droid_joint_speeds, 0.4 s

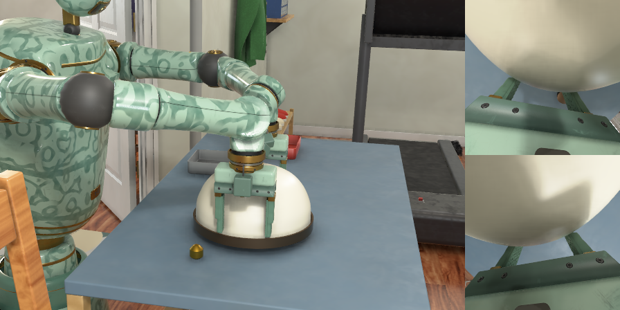R joints 116 45 -112 89 -110 94 -77, 574 -281 53, 0 -2 -100, 100 1 0, 81. L joints 104 -2 -94 61 -122 105 -60, 574 -38 51, 0 1 -100, -100 -1 0, 80. Torso joints 219. Base. Camera 732 -1356 526, -16 94 -29, 98 17 2

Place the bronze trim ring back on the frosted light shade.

[0.09, 0.09, -0.02, 0.01, 0.01, 0.08, -0.12, 0.27, 0.07, 0.15, 0.01, 0.20, 0.02, 0.03, 0.03, 0.29, 0.000, 0.000, 0.000, 0.000]
